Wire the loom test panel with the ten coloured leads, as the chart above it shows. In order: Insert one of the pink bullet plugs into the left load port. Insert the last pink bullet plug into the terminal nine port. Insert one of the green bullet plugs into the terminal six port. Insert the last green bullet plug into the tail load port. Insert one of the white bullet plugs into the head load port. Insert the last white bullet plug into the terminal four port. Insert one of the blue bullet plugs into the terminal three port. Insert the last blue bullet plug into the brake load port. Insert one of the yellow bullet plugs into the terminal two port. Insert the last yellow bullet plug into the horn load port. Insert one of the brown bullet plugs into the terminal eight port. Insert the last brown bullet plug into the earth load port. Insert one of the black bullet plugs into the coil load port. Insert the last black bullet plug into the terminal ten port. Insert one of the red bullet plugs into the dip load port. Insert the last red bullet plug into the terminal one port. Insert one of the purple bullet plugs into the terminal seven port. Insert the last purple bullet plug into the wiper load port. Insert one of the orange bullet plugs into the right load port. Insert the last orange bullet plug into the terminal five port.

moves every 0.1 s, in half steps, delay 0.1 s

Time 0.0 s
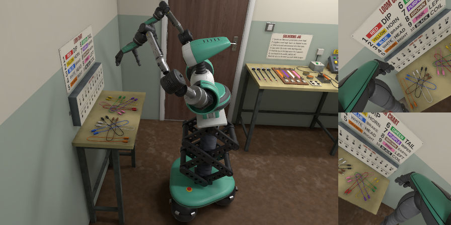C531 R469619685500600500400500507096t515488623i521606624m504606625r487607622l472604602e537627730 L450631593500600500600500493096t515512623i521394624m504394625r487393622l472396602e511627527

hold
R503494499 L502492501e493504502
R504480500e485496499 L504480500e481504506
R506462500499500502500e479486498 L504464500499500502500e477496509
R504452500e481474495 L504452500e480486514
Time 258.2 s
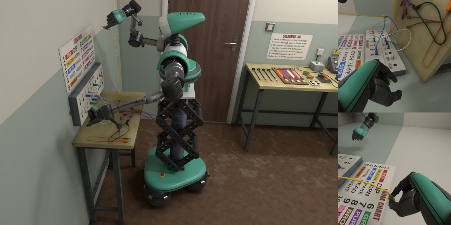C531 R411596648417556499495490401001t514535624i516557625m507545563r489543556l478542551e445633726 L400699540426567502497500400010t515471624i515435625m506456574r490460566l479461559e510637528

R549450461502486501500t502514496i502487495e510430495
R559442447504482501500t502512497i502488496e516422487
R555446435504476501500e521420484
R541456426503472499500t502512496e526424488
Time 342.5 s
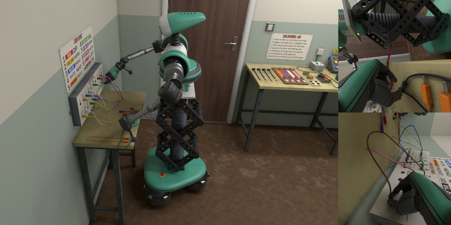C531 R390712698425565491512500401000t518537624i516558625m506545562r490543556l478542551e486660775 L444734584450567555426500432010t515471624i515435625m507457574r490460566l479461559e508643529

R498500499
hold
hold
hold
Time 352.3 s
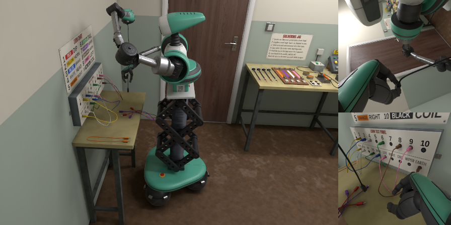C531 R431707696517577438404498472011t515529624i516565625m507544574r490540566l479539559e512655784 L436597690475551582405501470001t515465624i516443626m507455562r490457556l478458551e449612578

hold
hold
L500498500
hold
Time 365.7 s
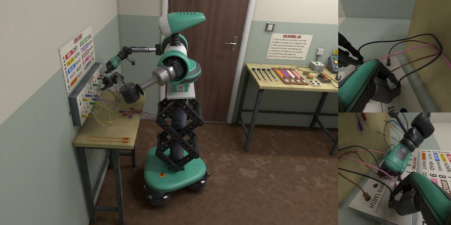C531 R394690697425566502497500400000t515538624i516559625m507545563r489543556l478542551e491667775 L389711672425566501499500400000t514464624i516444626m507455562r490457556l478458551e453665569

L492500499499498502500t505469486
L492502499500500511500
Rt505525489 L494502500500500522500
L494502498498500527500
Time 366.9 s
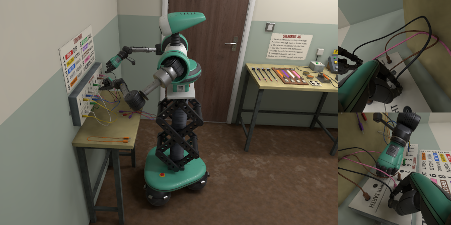C531 R394690697425566502497500400000t516538624i516559625m507545563r489543556l478542551e491667775 L386711672408540502498500400000t516465625i516445626m507455562r490457556l478458551e459677569

L476500491499498502500
hold
hold
R492512503501496498500
R491518507501494498500
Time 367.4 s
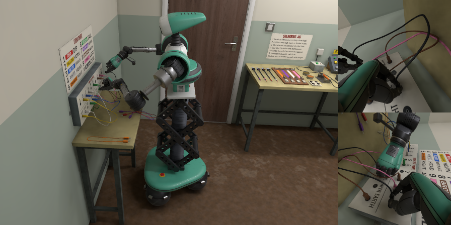C531 R394690697425566502497500400000t516538624i516559625m507545563r489543556l478542551e491667775 L386711672408540503497500400000t516465624i516445626m507455562r490457556l478458551e459677569

R487514506501494498500 L477500493
R485506501
R479502498
R477502500
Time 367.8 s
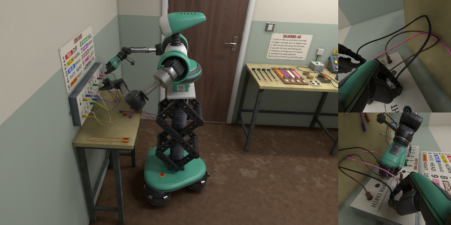C531 R393692698425566499501500400000t516538624i516559625m507545563r489543556l478542551e490667774 L386711672408540503497500400000t516465624i516445626m507455562r490457556l478458551e459677569

R478502500
R482502502t503525489
hold
hold
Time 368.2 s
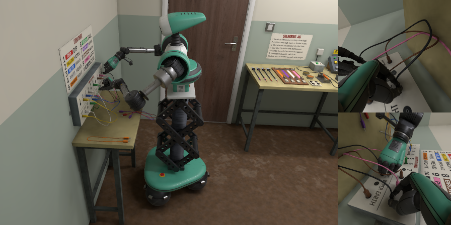C531 R389692698425567499501500400000t517538624i516559625m507545563r489543556l478542551e488669773 L386711672408540503497500400000t516465624i516445626m507455562r490457556l478458551e459677569

hold
R491502501t502526488i505474488
R489502502499502502500
R489504502500502511500
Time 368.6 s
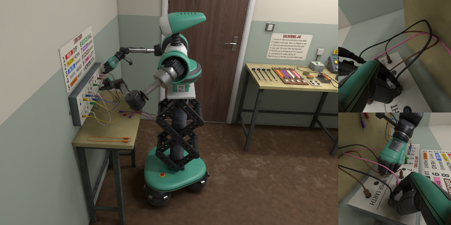C531 R389692698425567499501500400000t517538624i516559625m507545563r489543556l478542551e488669773 L386711672408540503497500400000t516465624i516445626m507455562r490457556l478458551e459677569

R489504502500502523500
R489504502499502530500
R491504501501502530500
R489504502501502530500
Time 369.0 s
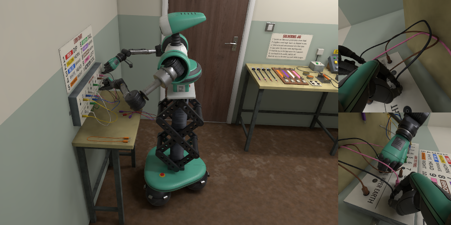C531 R388692698417556500500500400000t517538624i516559625m507545563r489543556l478542551e491670774 L386711672408540503497500400000t516465624i516445626m507455562r490457556l478458551e459677569

R482504502500502528500
R477502504499502519500
R473500505
R467500507t499525488i505473487
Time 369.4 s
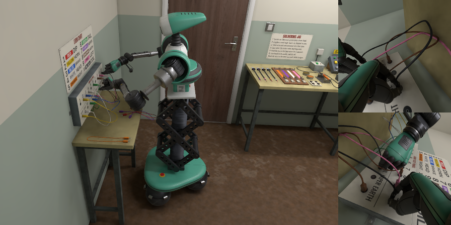C531 R387692698408540501499500400000t518539624i516559625m507545563r489543556l478542551e495672774 L386711672408540503497500400000t516465624i516445626m507455562r490457556l478458551e459677569

R467502507
R472502506t500526488i505474488
hold
hold
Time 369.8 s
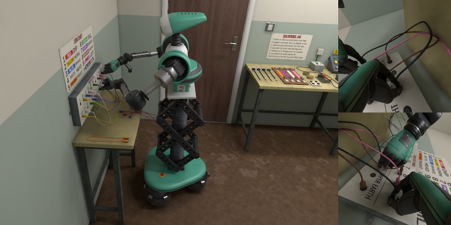C531 R386692698408540500499500400000t519539623i517559625m507545563r489543556l478542551e494672774 L386711672408539502497500400000t516465624i516445626m507455562r490457556l478458551e459677569

R481504506t499513495i502486495 L486500492t502472488i505527487m500500501r500500501
R490502505t499500500i501500500 L492500493t501485494i503513494m500500503r500500503l500501501
R499502504t500499500i501501500 L500500494t500501499i500497499m500501508r500502507l501501504
R506502502t500498500 L509498493500498500500t499507500i498492499m499501510r500503508l501502505
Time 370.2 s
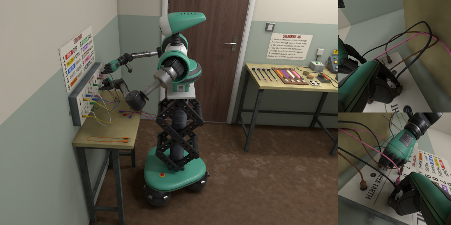C531 R386692698408539501499500400000t519538623i516561625m507545563r489543556l478542551e494672774 L386711672408539502498500400000t516464624i517443626m507455564r490457557l478459551e459677569

R522494498501502492500t500497500i500500499 L527490491499498491500t499508500i498492499m499501508r500502506
R537482493502504484500t500497500i500501500 L546480485500500483500t499507501i498494500m500501504r500501503e497468473
R539468481503514480500t500497500 L565470469500500477500t500502501m500500502r500500502l500500502e504456455
R535460470503524480500i500501500 L577474455499500474500i499500500e518456443
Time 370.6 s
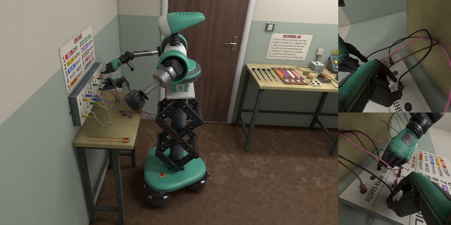C531 R391690698411546504496501400004t519535623i516563625m507545563r489543556l478542551e496671775 L393708669411547502498501400011t515472624i515434625m506457574r490460565l479460556e460675565

R524456464505532481500t499496500m500499504r500499502l500499501 L581500445502500479500t500499500i500501500l500500502e537476437
R517456466505534482500t497496501i499500500m500499506r500498506l501498505 L577528444505500487500i500502500l500500502
R518462468503534482500t497496501i499501501r500499504l500499504 L574550445507500492500
R520462476501532481500m499501504r501497504l501498504 L571554448506498496500
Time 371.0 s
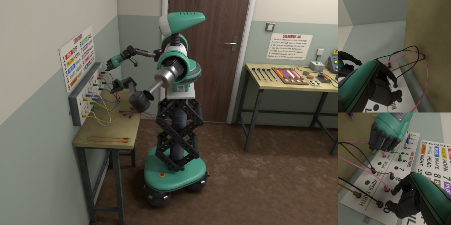C531 R396681691422557525474506404008t517531624i516564625m507544567r490541559l478540554e488678767 L410710658418557503498503400010t515471625i515435625m506456574r490460566l478460559e468670553

R522470487498530478500m499501504r501498504l501498503 L572552446503490497500l501501501
R526480499494530476500t499499500m499500502l501499503 L569546443500480494500
R530492516490528477500m500500502r500500502 L560534444499472491500
R532502529486524475500m500500502r500500502 L550524446497466490500
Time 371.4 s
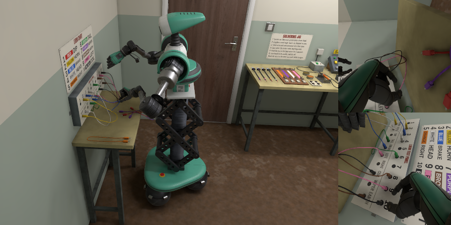C531 R402676690439569539454509412010t516530624i515564626m506545571r491539564l479539558e476680758 L425721646421561496508505400010t515471624i515435626m506456574r490460566l479461560e483673543

R535514543482520474500l500500501 L545522451495464490500
R537520555480518475500r500501501l500500501 L539526453495466490500
R540528564478516474500m500499501r499501501 L525534462495474492500
R542532570476514474500 L511542472496482494500
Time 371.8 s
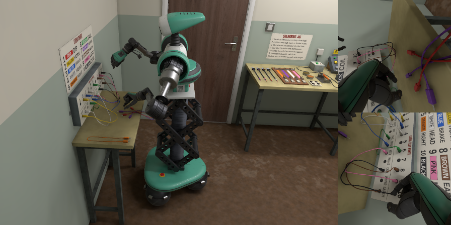C531 R411680700459584535443506418010t515529624i515564626m506545573r491540565l479539559e481680761 L435727634429566476533502406010t515471624i515435626m506456574r490460566l479461560e491674541

R541534571475512476500m500499501 L499540485e500508506
R539532571476512478500 L496532494
R535528560479510481500m500500501 L496516499
R526524549482508485500 L500506500
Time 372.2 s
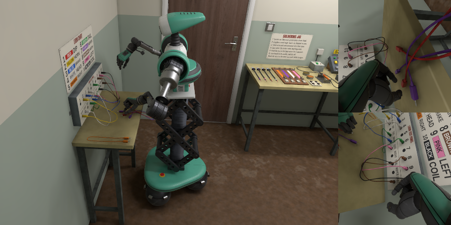C531 R420687715477595522436502423010t515529624i515564626m506544574r490540566l478539559e499679771 L435735631431567472538500407010t515471624i515435626m506456574r490460566l479461560e492676542

R519516535487506489500
R514512525492504493500
R508506514495502496500
hold
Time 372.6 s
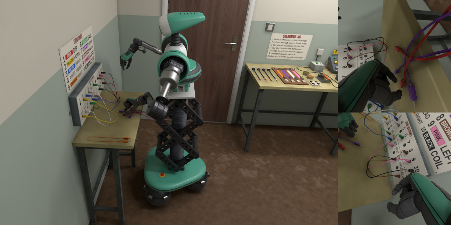C531 R425691721485598513433500426010t515529624i515564626m506544574r490540566l478539559e510679773 L435735631431567472538500407010t515471624i515435626m506456574r490460566l479461560e492676542

hold
hold
L494508504
L493518508
L494522504
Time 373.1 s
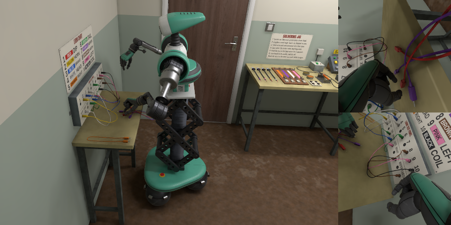C531 R425691721485598513433500426010t515529624i515564626m506544574r490540566l478539559e510679773 L434736631431567472538500407010t515471624i515435626m506456574r490460566l479461560e492677542

L499520502
R500500500 L500514500
L500508500
L501506498
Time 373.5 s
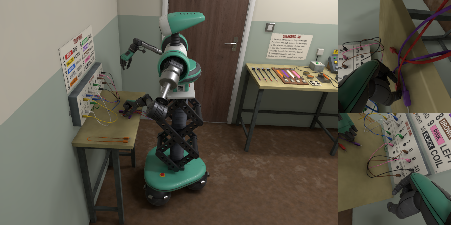C531 R425691721485598513433500426010t515529624i515564626m506544574r490540566l478539559e510679773 L434739632431567472538500407010t515471624i515436625m506456574r490460566l479461560e491679544

hold
L501506498t501500500
Lt501497500i501503500
Lt501495500i501505500
Lt501494500
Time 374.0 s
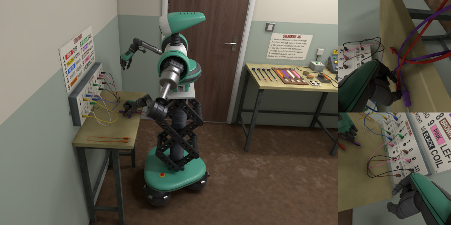C531 R425691721485598513433500426010t515529624i515564626m506544574r490540566l478539559e510679773 L434739632431566472538500407009t514470625i515436626m506456574r490460566l479461560e492679544

Lt501494500i501506500
Lt500495500i501507500
Lt500495500i501508500
Lt500495500i501509499
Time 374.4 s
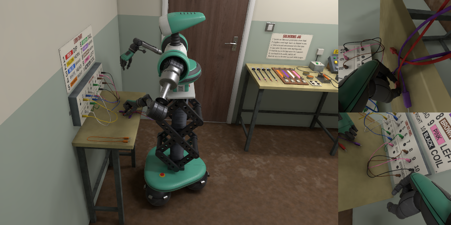C531 R425691722485598513433500426010t515529624i515564626m506544574r490540566l478539559e510679773 L434739633431566472538501407002t515464625i515439627m506456574r490460566l479461560e492679544

Lt501494498i502510497
Lt502484494i504520492m500500497r500500498l500500498
Lt503475488i506530486r500500497
Lt503473487i506533484m500500497l501500497
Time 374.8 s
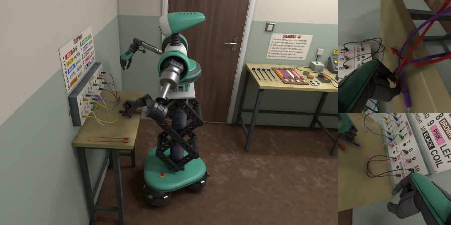C531 R425691722485598513433500426010t515529624i515564626m506544574r490540566l478539559e510679773 L433739633430566472538501407000t515462624i516440627m506456573r490460565l479461559e492679544

L502508494499500497500t503474488m500500497r500500497
Lm500500497r500500497l501499497
Lm500500497
Lm500500497r500500497l500500498
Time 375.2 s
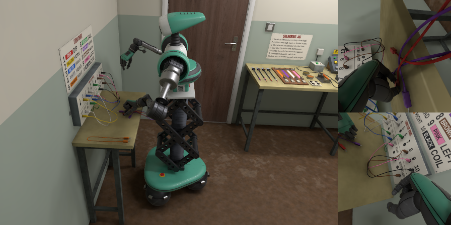C531 R425691721485598513433500426010t515529624i515564626m506544574r490540566l478539559e510679773 L433739633430566473537501407000t515461624i516440627m506456569r490460561l479460555e492679544

Lm500500497r500499497l500500498
hold
L502506494m500500497r500499497l500499498
L501490498
L500472504
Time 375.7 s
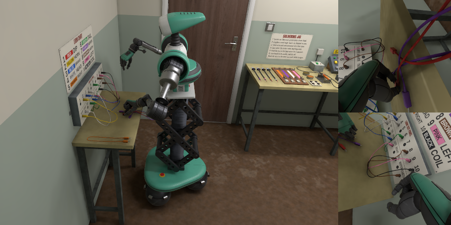C531 R425691722485598513433500426010t515529624i515564626m506544574r490540566l478539559e510679773 L433739633430567473537501407000t515461624i516440627m506456566r490459558l479460553e492679544

L494452521500506500500t503477490i505529487m500499498r500499499l500499499
L491444540503512499500t502485495i503521492m500499498l500499499
L486436559505520498500t502489496i502518493
L480430569506524496500r499499499l500499499e450492519
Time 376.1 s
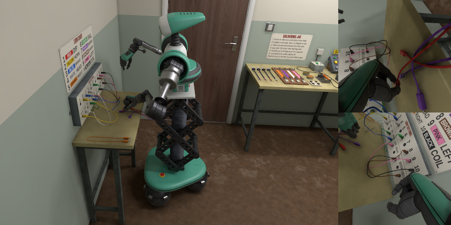C531 R425691721485598513433500426010t515529624i515564626m506544574r490540566l478539559e510679773 L433731637430567476534501406000t515461624i516441627m506455563r490458557l478459551e489678544

L478428575506526496500t503486495i502519493e439488524
L477428572508528497500t503481493i503519493
L477418560507530498500t503478491i504522491r500499500
L478408545507532503500t503475490i504524490
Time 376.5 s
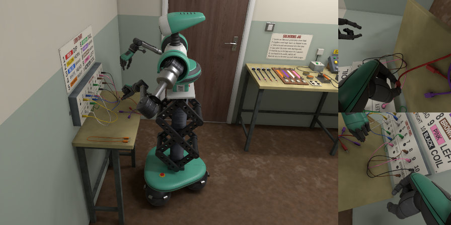C531 R424691721485598513433500426010t515529624i515564626m506544574r490540566l478539559e510679773 L428716653429570492515505401000t515464625i516442626m506455563r490458556l478458551e477676549

L481400527509532505500t503473488i505527487
L483398511509532505500t504471487i505530485
L484396498508530507500
L485396490508530507500t506472487
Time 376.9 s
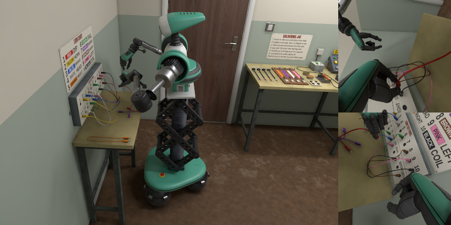C531 R425691721485598513433500426010t515529624i515564626m506544574r490540566l478539559e510679773 L423695660427567513491510401000t514462624i517442626m506455563r490457556l478458551e471664547

L486396482510530508500
L485396477510528508500
L488398476511526506500
L490400477511526506500
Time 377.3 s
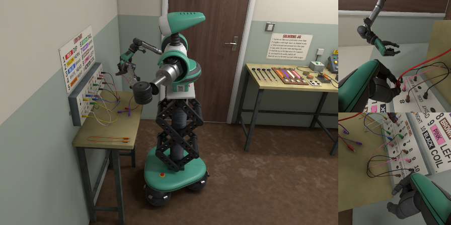C531 R425691721485598513433500426010t515529624i515564626m506544574r490540566l478539559e510679773 L420672658428561533469514406000t515463624i516442626m506455563r490457556l478458551e474648540

L493398478513526505500
L498396478514528503500
L504396478514526503500e506492496
L510396480515526501500e497490501
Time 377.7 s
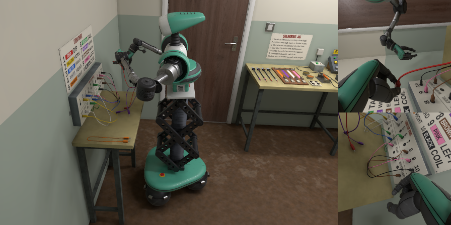C531 R425691721485598513433500426010t515529624i515564626m506544574r490540566l478539559e510679773 L419650653433554551452520415000t515463624i516442626m506455563r490457556l478458551e478643537

L516396480515524499500
L520398480514522497500
L522400487512522496500
L523398496511522500500e466486521
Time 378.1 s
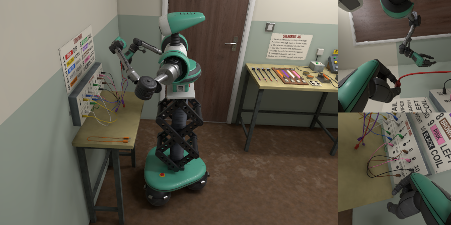C531 R425691721485598513433500426010t515529624i515564626m506544574r490540566l478539559e510679773 L422627649443548567438529427000t515463624i516442626m506455563r490457556l478458551e477641538

L524406520504524506500e452480531
L523418545499526513500e434470550
R500504496497504497500 L516444564494522517500e434468556
R499508491494508493500 L510468568490518520500e441466559
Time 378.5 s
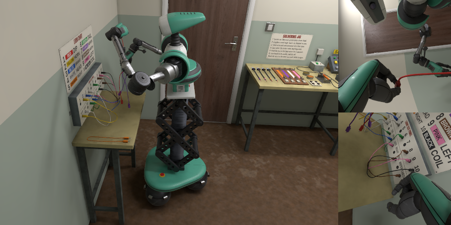C531 R425691721485598513433500426010t515529624i515564626m506544574r490540566l478539559e510679773 L427607653455543578425528441000t515463624i516442626m506455563r490457556l478458551e467637545

R501510485489512489500 L508482563490514520500e455470551
R502512479486514486500 L508488557493512519500
R504516474481518482500 L507490550495510518500t506474489i506527488
R502520471477522481500 L505492543494510515500t505482494i504519493
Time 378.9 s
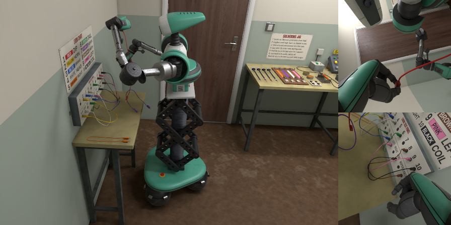C531 R425694718493600507427500431010t515529624i515564626m506544574r490540566l478539559e509681772 L430601667458542580415513449000t515463624i516442626m506455563r490457556l478458551e456630556

R503522469477522483500 L504492536496508511500t504487496i503515495
R503524469476522484500 L503494531496506509500t502486495
R503522469474524484500 L502496522499504508500t501486495i500516494
R502522471474524484500 L503496514500502506500
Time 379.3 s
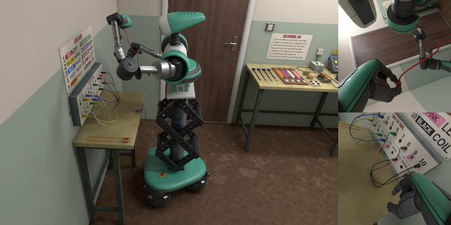C531 R426698711507599490417500444010t515529624i515564626m506544574r490540566l478539559e508686768 L430600676459541581411504454000t517463625i518441627m506455563r490457556l478458551e451627564

R504524472473522486500 L500496506499502504500
R507524471473522487500
R507524471472524489500
R504524472471524491500
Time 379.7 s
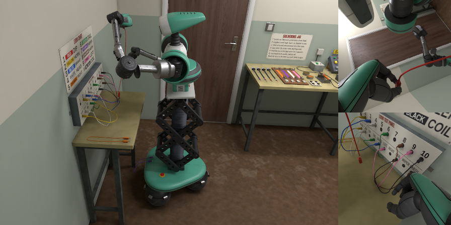C531 R427703704514594469409500459010t515529624i515564626m506544574r490540566l478539559e512692763 L430600678459541582411500455000t517463624i516441627m506455563r490457556l478458551e450626566

R506524472471522491500 L503500499
R507524471471522491500
R507522475475520493500
R505516481480516497500
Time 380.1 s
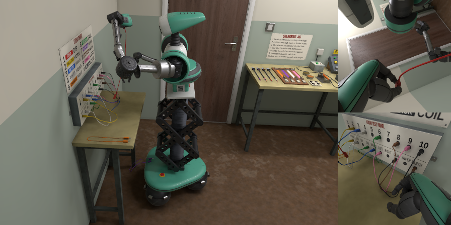C531 R429708697514586450403500474010t515529624i515564626m506544574r490540566l478539559e520698756 L431600678459540582411500455000t517463624i516442627m506455563r490457556l478458551e450626566

R503512486485512499500
R504508489490508498500
R502504494
hold
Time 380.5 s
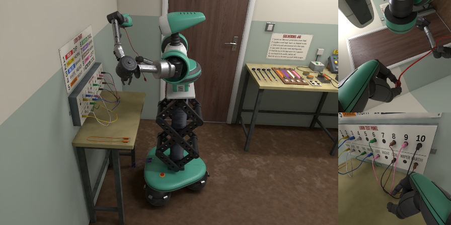C531 R429711693509577437401500486010t515529624i515564626m506544574r490540566l478539559e526701751 L431600678459540582411500455000t517463624i516441627m506455563r490457556l478458551e450626566

hold
R500500500
hold
Lt500486495
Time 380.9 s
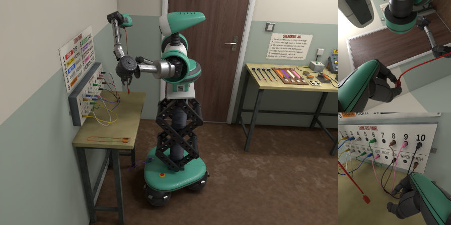C531 R429711692509577437401500486010t515529624i515564626m506544574r490540566l478539559e526701751 L431600678459540582411500455000t517463624i516442627m506455563r490457556l478458551e450626566

hold
hold
hold
hold
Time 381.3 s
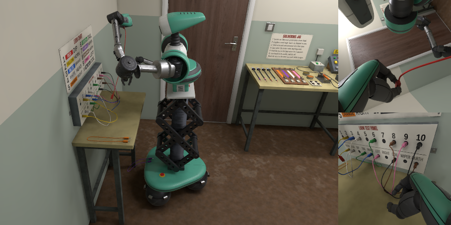C531 R429711692509577437401500486010t515529624i515564626m506544574r490540566l478539559e526701751 L431600678459540582411500455000t516463624i516442627m506455563r490457556l478458551e450626566

hold
hold
hold
hold
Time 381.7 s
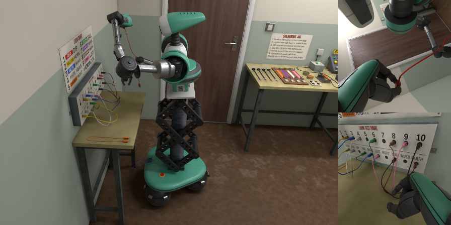C531 R429711692509577437401500486010t515529624i515564626m506544574r490540566l478539559e526701751 L431600678459540582411500455000t516463624i516442627m506455563r490457556l478458551e450626566

hold
hold
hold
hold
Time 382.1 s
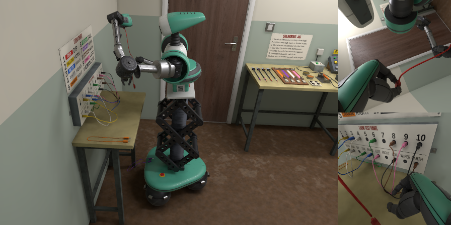C531 R429711692509577437401500486010t515529624i515564626m506544574r490540566l478539559e526701751 L431600678459540582411500455000t516463624i516442627m506455563r490457556l478458551e450626566

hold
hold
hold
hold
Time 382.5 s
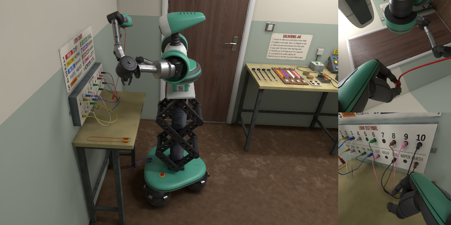C531 R429711692509577437401500486010t515529624i515564626m506544574r490540566l478539559e526701751 L431600678459540582411500455000t516463624i516442627m506455563r490457556l478458551e450626566

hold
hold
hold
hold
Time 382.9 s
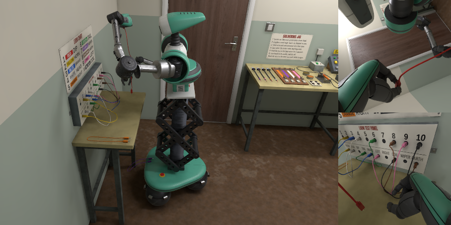C531 R429711692509577437401500486010t515529624i515564626m506544574r490540566l478539559e526701751 L431600678459540582411500455000t516463624i516442627m506455563r490457556l478458551e450626566

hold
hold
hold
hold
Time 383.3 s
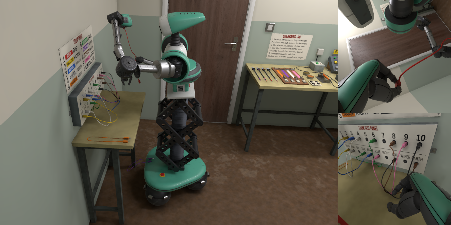C531 R429711692509577437401500486010t515529624i515564626m506544574r490540566l478539559e526701751 L431600678459540582411500455000t516463624i516442627m506455563r490457556l478458551e450626566

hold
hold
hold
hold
